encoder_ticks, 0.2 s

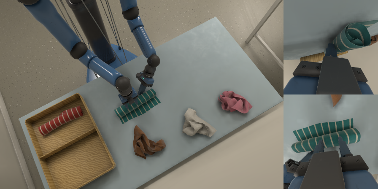R joints -22 19 78 -5 -86 22, 572 -39 83, 23 -1 -97, 0 -100 1, 50. L joints -4 2 80 46 -59 77, 522 47 31, 39 -65 -66, 91 15 39, 0. Torso joints 759. Base. Camera 932 -107 1318, -29 12 -95, 49 87 -4
1798,2270,2941,1989,1070,2298,50,2003,2067,2958,2575,1382,2923,0,759,0,0,2048

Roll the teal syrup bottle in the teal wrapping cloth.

1776,2204,3033,1980,1051,2317,50,2003,2067,2958,2575,1382,2923,0,759,0,0,2048
